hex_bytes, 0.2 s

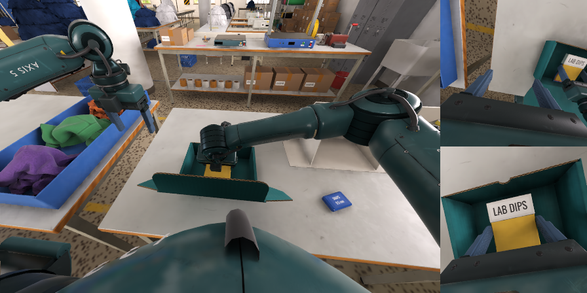R -5 418 329, 4 91 41, 99 0 -11, 91. L -247 265 344, 0 100 0, 99 0 -10, 85. Base. Head 6 45. Camera 1283, 0 71 71, 100 0 0

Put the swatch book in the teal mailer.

76980A9408008008003ED8008008008008008003A4800800800800800
